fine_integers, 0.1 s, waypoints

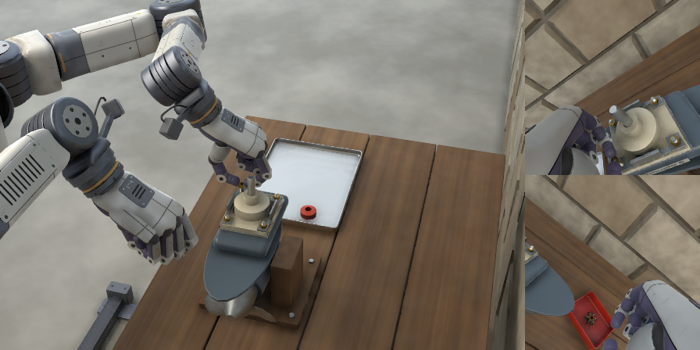R 463 -105 289, 0 0 -100, 100 -9 0, 5, tips 17 33 107, 18 61 108, 6 44 74, -10 40 66, -21 39 59. L 518 141 221, 0 0 -100, -100 -8 0, 0, tips 18 -35 106, 19 -55 108, 7 -45 63, -10 -42 56, -22 -42 51. Base. Camera 767 -799 1012, -18 76 -62, 98 20 -3
46263,-10456,28861,23192,21136,-43,488,1732,3266,10653,1815,6134,10812,650,4373,7398,-975,4000,6560,-2100,3870,5936,51813,14145,22059,23067,-21324,-30,17,1777,-3477,10647,1887,-5505,10836,656,-4483,6296,-1047,-4191,5627,-2213,-4200,5091,0,0,0

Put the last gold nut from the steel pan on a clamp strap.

46335,-10370,28814,23191,21137,-44,421,1814,3236,10604,1780,6118,10772,646,4381,7334,-979,4007,6567,-2076,3868,5935,51842,14044,21740,23067,-21323,-31,42,1847,-4051,10383,1965,-5075,10560,655,-4433,6361,-1067,-4212,5616,-2174,-4200,5075,5,14,9
